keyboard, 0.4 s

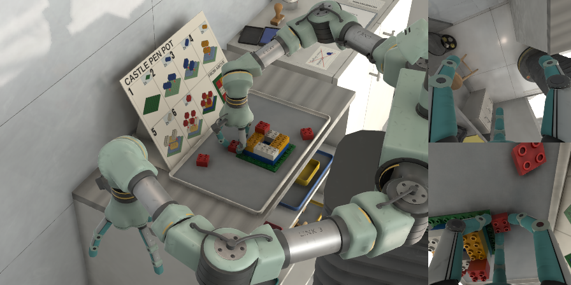R 57 1340 1549, 0 100 -1, -34 1 94, 34, tips 0 -25 146, 22 13 146, -22 12 146. L -170 1113 970, 0 100 0, 31 0 95, 142, tips 0 82 147, 71 -41 147, -71 -41 147. Base. Camera 2171, 0 65 76, 100 0 0

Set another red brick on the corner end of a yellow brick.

R> a1 r26 x17 thumb 0 5 -2 index -7 -3 -3 middle 6 -3 -3
